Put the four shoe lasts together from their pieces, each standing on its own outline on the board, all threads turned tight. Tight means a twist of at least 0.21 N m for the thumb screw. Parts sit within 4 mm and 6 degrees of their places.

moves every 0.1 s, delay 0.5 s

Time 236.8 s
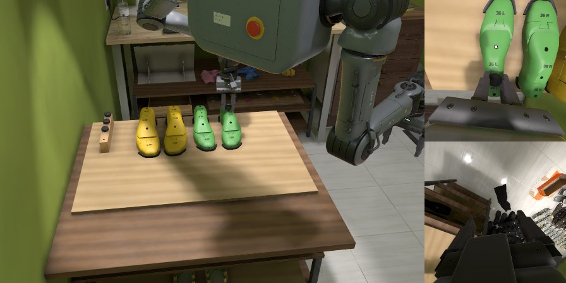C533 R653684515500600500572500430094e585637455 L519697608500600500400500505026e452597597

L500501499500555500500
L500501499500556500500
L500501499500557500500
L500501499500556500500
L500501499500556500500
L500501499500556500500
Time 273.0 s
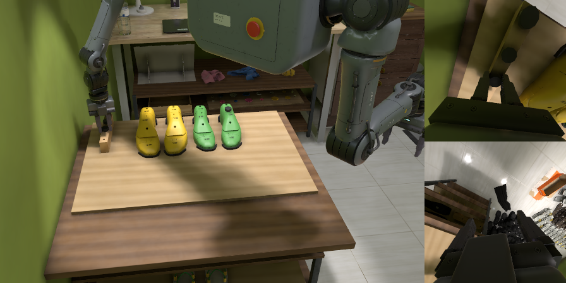C533 R653684515500600500572500430094e585637455 L398705585500600500594500534026e431568594

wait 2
L500488500
L500474500
L499461501
L503456501499497500500
L518464504500485499500
L534477508500472499500
L547489510499460500500
L555497513499452500500
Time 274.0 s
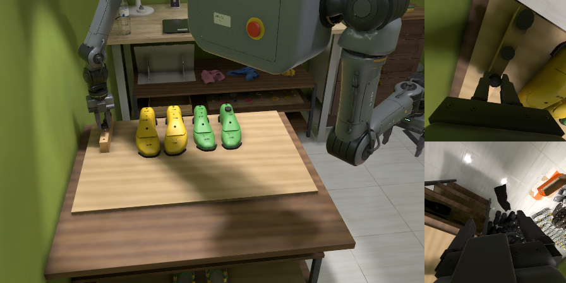C533 R653684515500600500572500430094e585637455 L398698585500600500594500534026e429557594

L559500514500450500500
L560500513500449500500
L559499513500448500500
L559499514500448500500
L559500514500449500500
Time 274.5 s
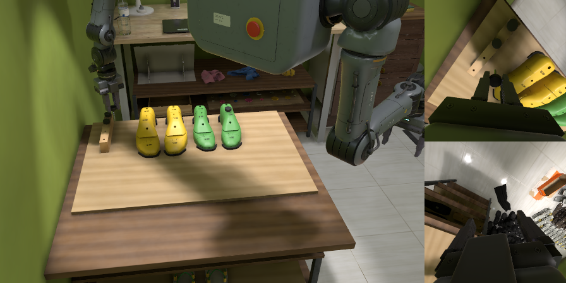C533 R653684515500600500572500430094e585637455 L411684588500600500574500568026e427540591

L560500513500449500500
L560500513500448500500
L559500514500448500500
L558499514500449500500
L555499513500452500500
